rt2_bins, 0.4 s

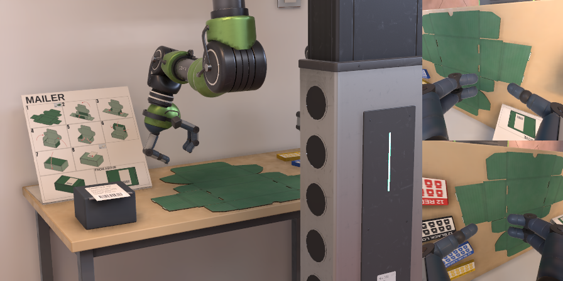R 370 -212 118, 6 37 -93, -3 93 37, 45, tips 0 -32 130, 12 31 131, -12 31 131. L 371 193 119, 6 -37 -93, 2 93 -37, 45, tips 0 32 130, 12 -30 130, -12 -30 130. Base. Camera -1144 843 492, 88 -43 -20, -44 -90 -3

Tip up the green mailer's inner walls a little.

0 129 110 93 135 137 128 163 128 128 128 128 128 128 128 128 128 130 147 94 120 137 128 163 128 128 128 128 128 128 128 128 128 128 128 128
